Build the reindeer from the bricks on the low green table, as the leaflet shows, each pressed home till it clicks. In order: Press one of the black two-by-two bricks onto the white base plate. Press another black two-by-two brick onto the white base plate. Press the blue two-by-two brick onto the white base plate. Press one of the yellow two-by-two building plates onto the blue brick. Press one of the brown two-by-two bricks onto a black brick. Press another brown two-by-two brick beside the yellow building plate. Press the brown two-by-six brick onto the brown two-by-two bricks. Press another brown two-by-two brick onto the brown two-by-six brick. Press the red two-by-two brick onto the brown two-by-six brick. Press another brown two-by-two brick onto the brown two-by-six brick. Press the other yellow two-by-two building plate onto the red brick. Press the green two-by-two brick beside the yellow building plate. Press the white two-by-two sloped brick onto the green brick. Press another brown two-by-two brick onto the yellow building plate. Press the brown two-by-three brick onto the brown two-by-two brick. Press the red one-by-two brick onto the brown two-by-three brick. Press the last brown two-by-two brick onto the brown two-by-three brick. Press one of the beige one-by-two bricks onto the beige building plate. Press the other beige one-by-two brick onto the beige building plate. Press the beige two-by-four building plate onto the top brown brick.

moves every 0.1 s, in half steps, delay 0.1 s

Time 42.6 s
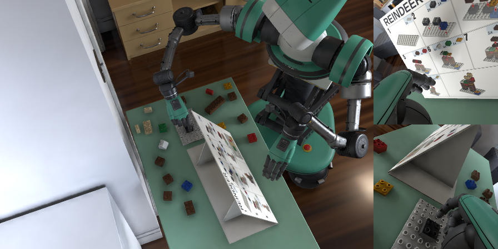C557 R469873492513599504533499406041t515511624i514591624m506543575r490540566l478539559e472833593 L550849428500600501560499580096t515512623i521394624m504394625r487393622l472396602e624860449

R487474432503526490500t500507500i500487501
R480488412504532489500t500508500
R472498405502534488500i500495500
R463502405502536488500
R457502408500536487500
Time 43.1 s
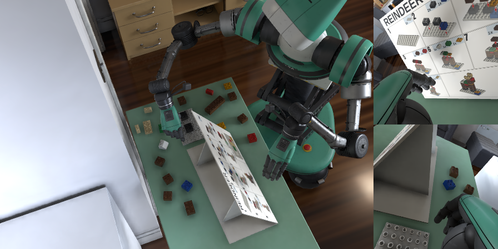C557 R465869473523597502510500400030t515516624i515578625m506543574r490540566l478539559e471838577 L550848428500600501560500580096t515512623i521394624m504394625r487393622l472396602e624860449

R458504406499536486500e506500417
R465510406498536487500
R475514404497538489500
R486520404497538489500
R496524402495536488500
